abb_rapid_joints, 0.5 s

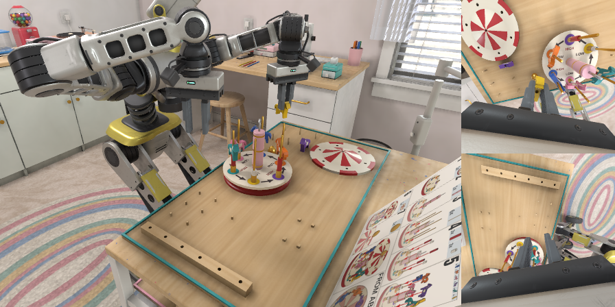R joints 128 59 -103 107 -66 103 116, 385 -270 240, 0 0 -100, -93 -38 0, 26. L joints 111 23 -92 90 109 -96 38, 439 62 201, 0 0 -100, -49 -87 0, 13. Torso joints 222. Base. Camera 793 -739 527, -49 72 -50, 83 56 0
T_ROB_R: MoveAbsJ [128.0,58.7,-103.4,107.0,-65.7,103.1,116.4], vmax, fine, tool0;
T_ROB_R: g_MoveTo 26.2;
T_ROB_L: MoveAbsJ [110.8,22.7,-92.3,89.9,109.2,-95.9,38.2], vmax, fine, tool0;
T_ROB_L: g_MoveTo 13.4;
Set_torso [221.6];
Set_base [0.0,0.0,0.0];

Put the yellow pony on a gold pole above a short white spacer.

T_ROB_R: MoveAbsJ [128.1,58.7,-103.3,106.9,-65.6,103.2,116.4], vmax, fine, tool0;
T_ROB_L: MoveAbsJ [116.3,7.9,-92.7,73.1,114.7,-98.3,58.3], vmax, fine, tool0;
T_ROB_L: g_MoveTo 8.8;
Set_torso [220.4];
